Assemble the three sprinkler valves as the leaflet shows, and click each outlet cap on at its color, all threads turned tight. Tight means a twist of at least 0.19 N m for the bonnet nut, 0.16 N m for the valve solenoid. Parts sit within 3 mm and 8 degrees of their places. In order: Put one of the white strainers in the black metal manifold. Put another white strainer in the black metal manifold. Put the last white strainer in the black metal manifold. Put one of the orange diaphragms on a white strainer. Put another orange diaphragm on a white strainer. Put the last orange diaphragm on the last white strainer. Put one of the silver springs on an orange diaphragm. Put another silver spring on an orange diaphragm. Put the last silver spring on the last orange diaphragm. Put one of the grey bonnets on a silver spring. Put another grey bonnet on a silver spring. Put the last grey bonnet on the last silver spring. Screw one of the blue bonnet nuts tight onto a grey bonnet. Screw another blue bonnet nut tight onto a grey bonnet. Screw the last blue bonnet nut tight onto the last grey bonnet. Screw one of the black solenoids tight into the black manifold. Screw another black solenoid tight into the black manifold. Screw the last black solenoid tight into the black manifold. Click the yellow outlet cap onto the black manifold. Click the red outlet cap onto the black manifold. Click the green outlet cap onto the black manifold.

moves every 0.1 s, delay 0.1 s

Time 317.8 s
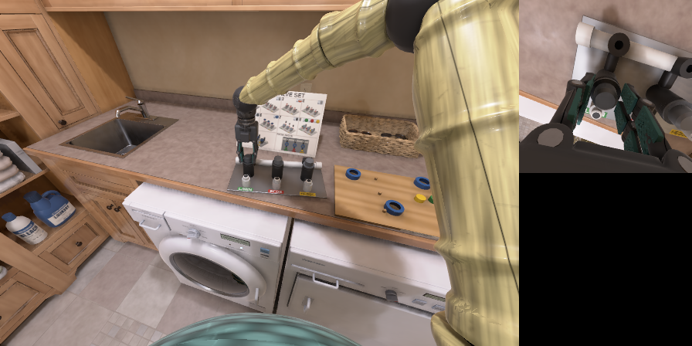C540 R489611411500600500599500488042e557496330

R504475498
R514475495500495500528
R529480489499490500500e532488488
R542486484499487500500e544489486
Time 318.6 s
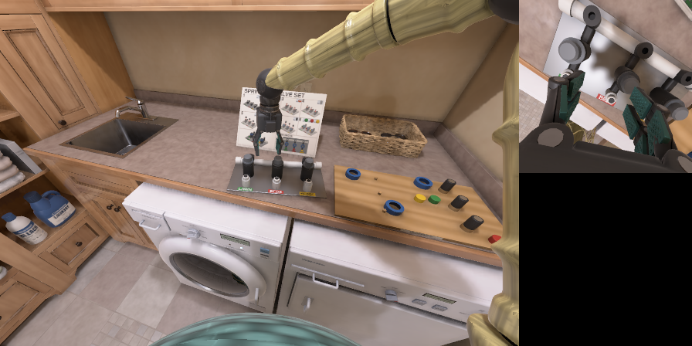C540 R511598402500600501599500513070e580487319

R553500480499483499500e550501480
R552500480500483500500e550503478
R553501480500484500500e549505476
R553502480499484499500e548508475
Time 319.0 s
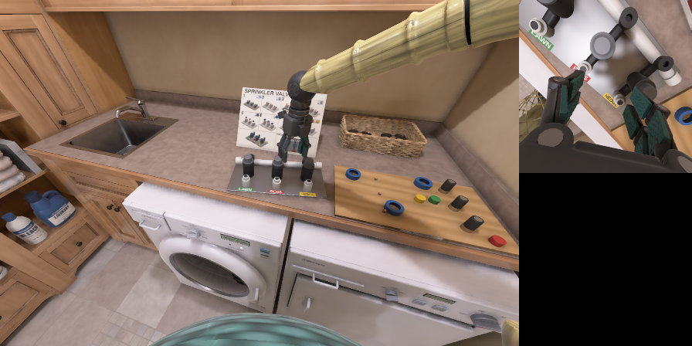C540 R537598392499600501591500541070e608488307

R552503480499483499500e547510475
R551504481500483499500e546512473
R551504480500484499500e545513472
R551505480499484499500e544516471
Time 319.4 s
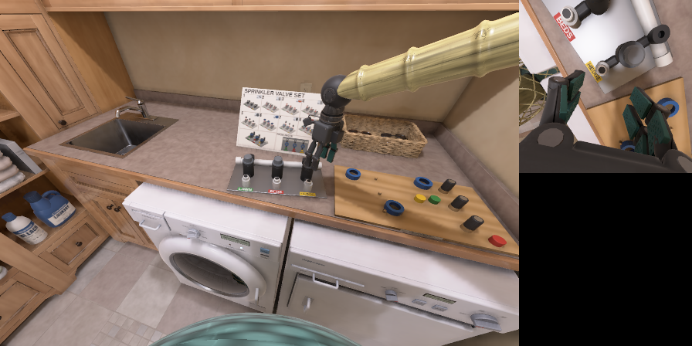C540 R556599385500600501580500560070e624491298

R549506481499484500500
R545509483500486500500
R539510485500488499500
R531512488499490499500e523516484
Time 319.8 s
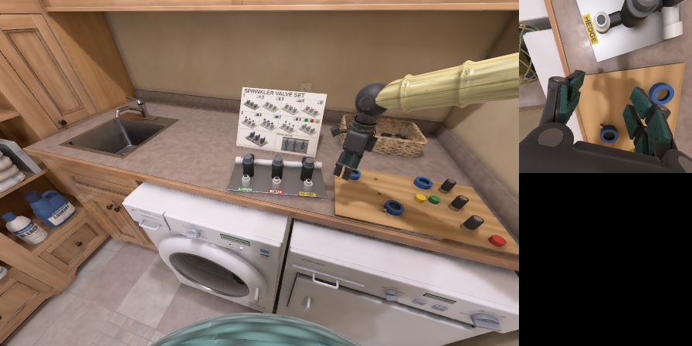C540 R577602376499600501564500577070e642499285

R521513492499493499500e518515490
R514513495500496499500e511510495
R507511498
R502507499
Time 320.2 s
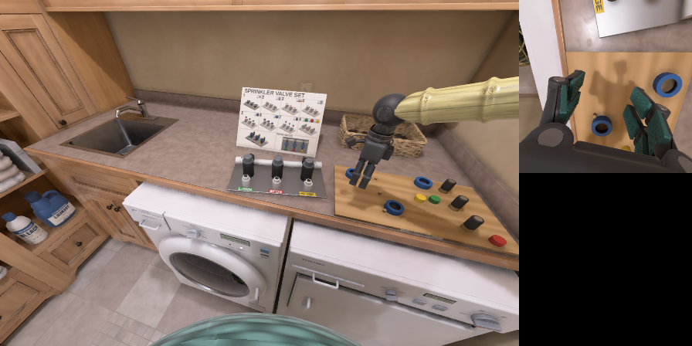C540 R588608372500600500554500584070e650505280

hold
hold
R499500500500499500500
hold
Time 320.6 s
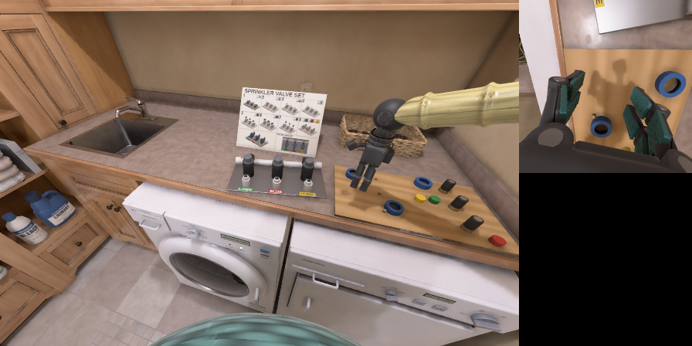C540 R589609372500600500554500584070e651505280

hold
Re494492500
R499499500e484480501
R498499500e476471501
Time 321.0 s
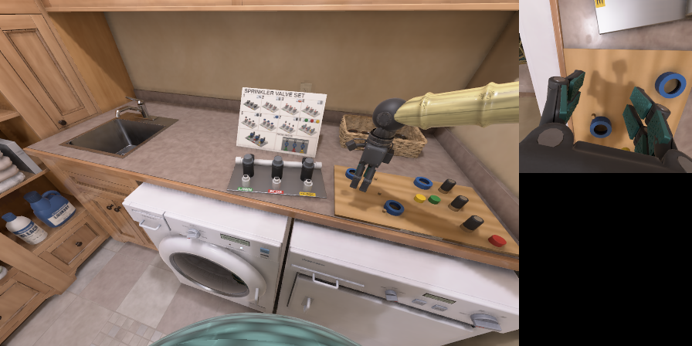C540 R589610372500600500554500584070e649504280

Re471469501
Re470470501
Re469471502
Re468472502
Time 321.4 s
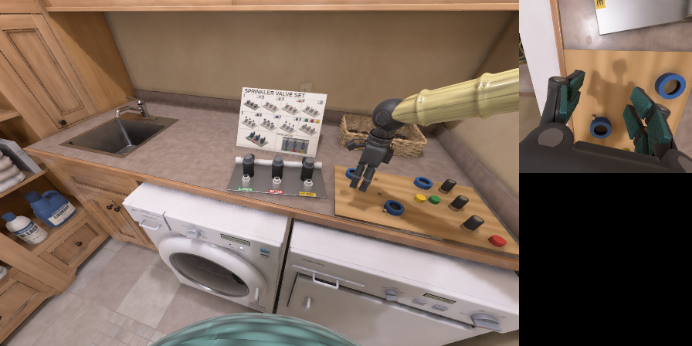C540 R588609372500600500554500584070e638492281

Re467475503
Re466477503
Re466478504
Re466480505
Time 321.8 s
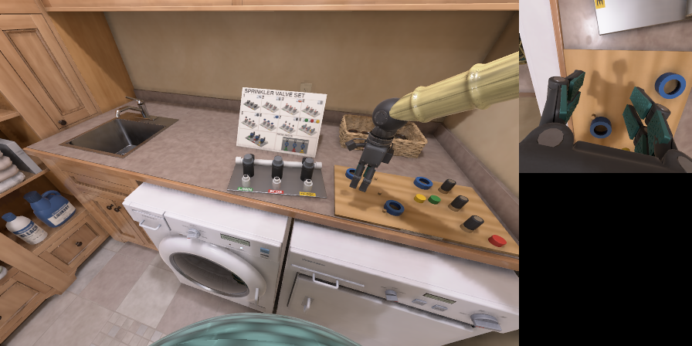C540 R588609372500600500554500584070e621478282

Re466482505
Re466484505
R499500500e466485505
Re466487506
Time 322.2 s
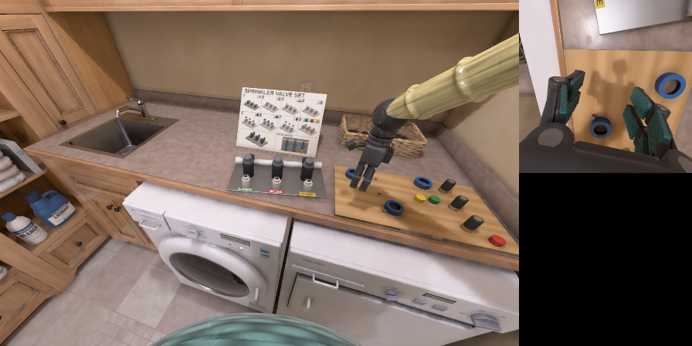C540 R589609372500600500554500584070e606471285

Re467488506
Re467490506
Re470492505
hold
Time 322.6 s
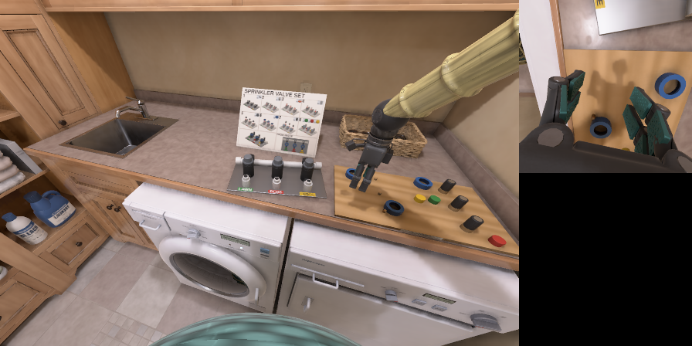C540 R589609372500600500554500584070e592467287

hold
hold
hold
hold
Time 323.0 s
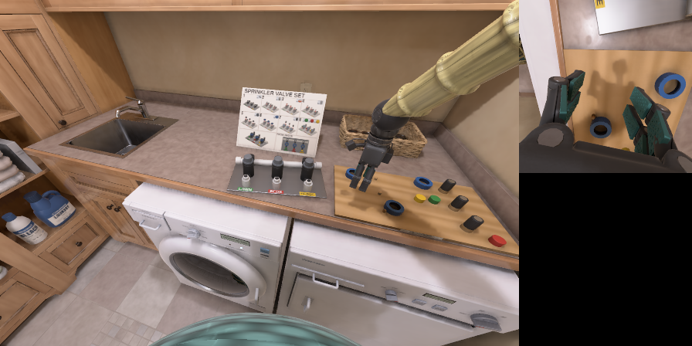C540 R588609372500600500554500584070e591467287

R500493499
R504487498500499500500
R512489495500496500500
R521495492500493500500
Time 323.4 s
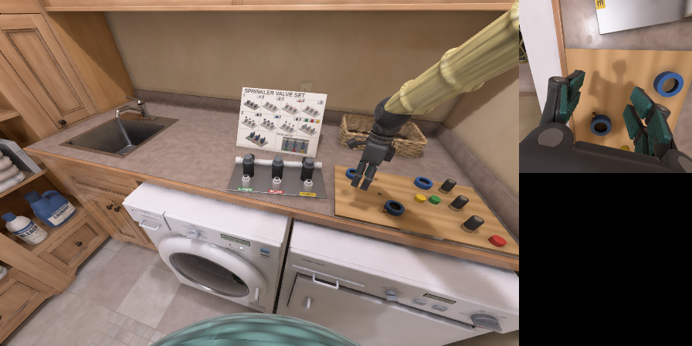C540 R589607372500600500553500585070e592466285

R531505489500490500500
R539513485500488500500
R542518483500487500500
R541519484500487500500
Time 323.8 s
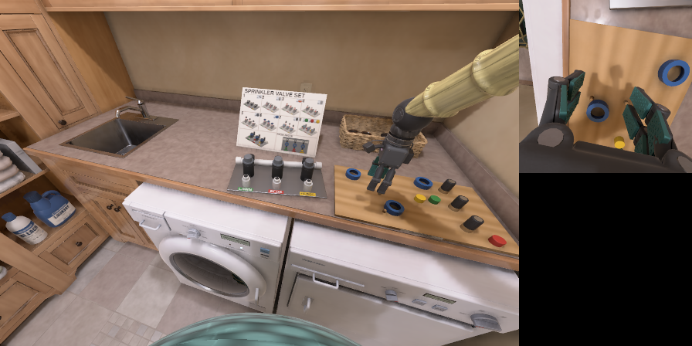C540 R604609366500600500538500592070e608469278

R535519486500488500500
R529519489500491499500
R519518493500494499500
R510518495
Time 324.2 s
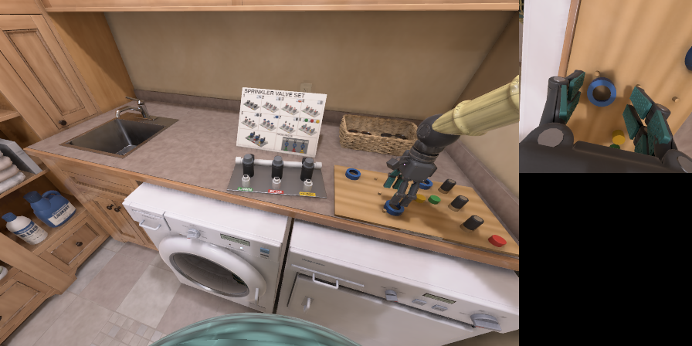C540 R617617361499600500524500597070e618473276

R504514498500499499500
R501509499500499500500
R500504499
hold
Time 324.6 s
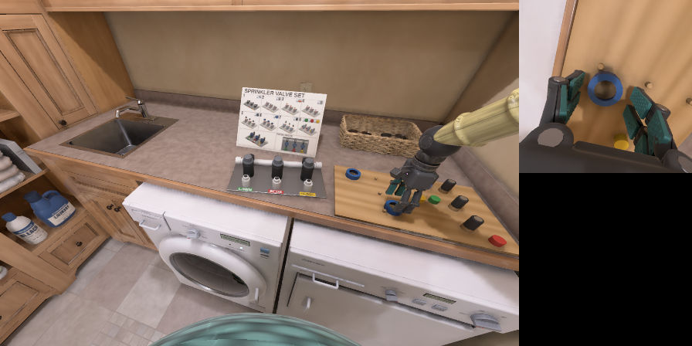C540 R621623359500600500521500598070e621476278

R499500501
hold
hold
hold
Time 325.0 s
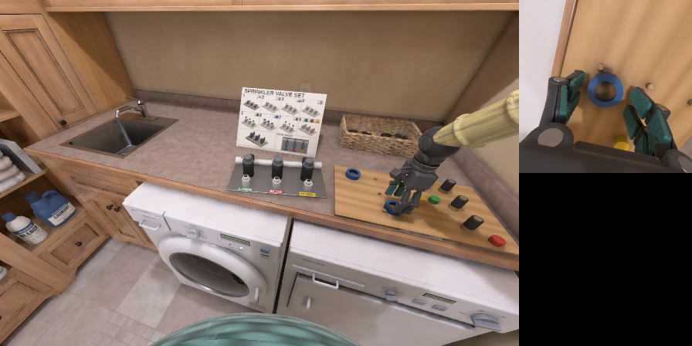C540 R621623359500600500521500598070e621477279

R499499499
hold
hold
hold
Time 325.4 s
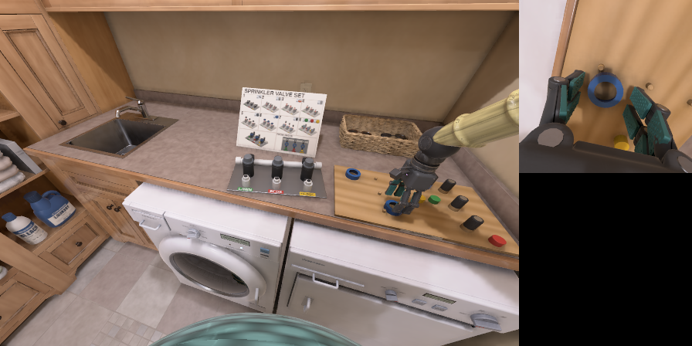C540 R620623359500600500521500598070e621476279

R500505500
R501510500
R501514500
R501515500
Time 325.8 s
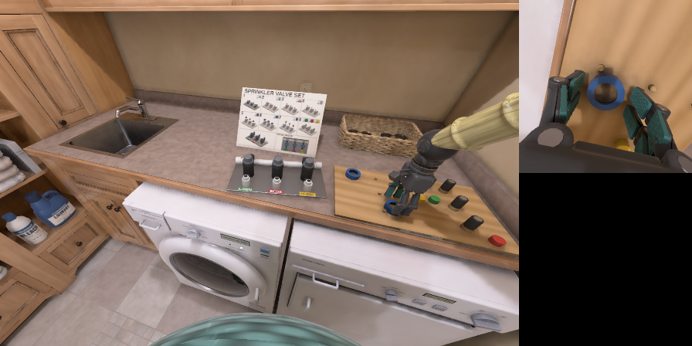C540 R621626359500600500521500598070e621477280

R500512499500500499500
R499507500
R499502500
hold
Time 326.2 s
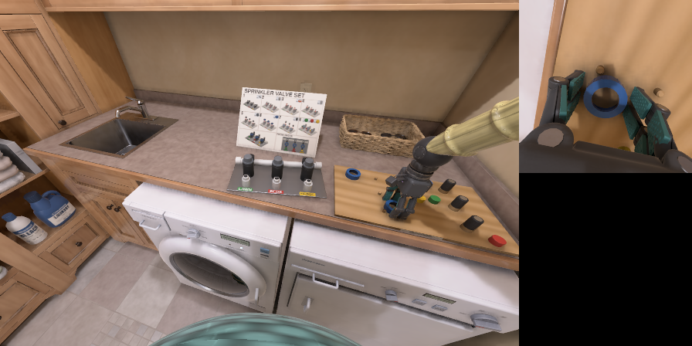C540 R621631359500600500521500598070e621479284

R500500499500500500460
R500500500500500500460
R499500500500500500460
R499499500500500500490
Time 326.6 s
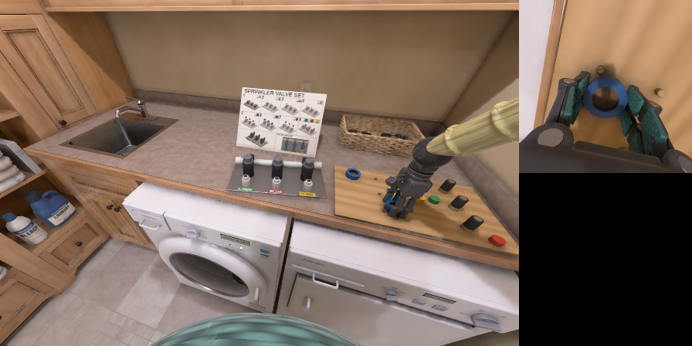C540 R621631359500600500521500598055e621479284

R499499500500500500490
R500500500500500500490
R500500500
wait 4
R499492500
R499484500
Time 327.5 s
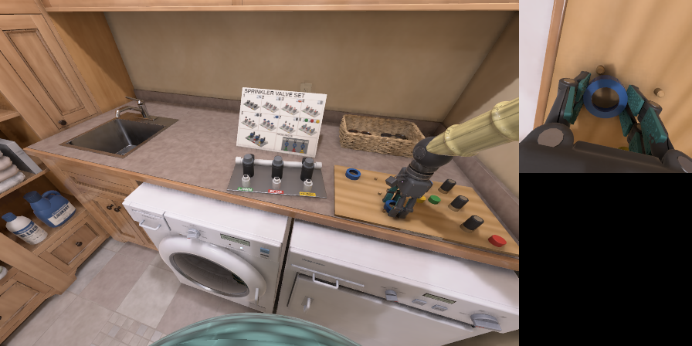C540 R621631359500600500521500598055e621479283

R498476500500499500500
R494472502500497500500
R483472508500489500500
R471475514500481500500
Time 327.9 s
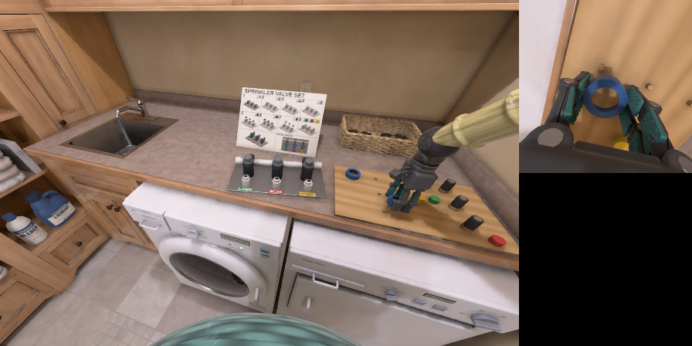C540 R619620360500600500517500599055e620475277

R461479519500475500500
R455482521500471500500
R453485521500469500500
R452487521500468501500
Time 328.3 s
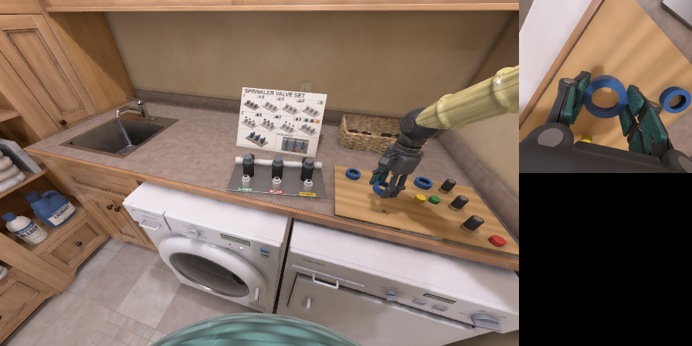C540 R604612367501600500484500599055e618475278

R452488522500468501500
R452489523500468501500
R451490523500468501500
R451490523500468501500
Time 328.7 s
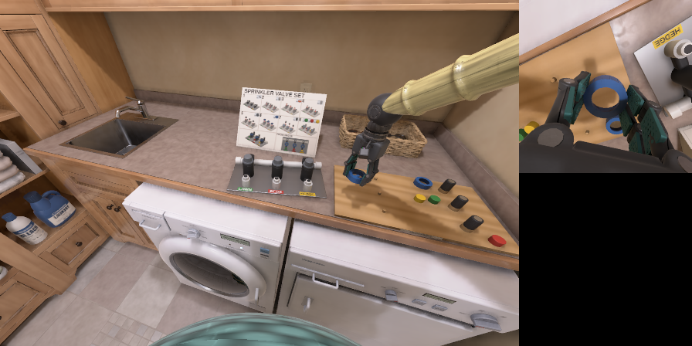C540 R584607377501600500439501580055e617478286

R451491522500468501500
R451492522500468501500
R451493522500468501500
R451493522500468501500
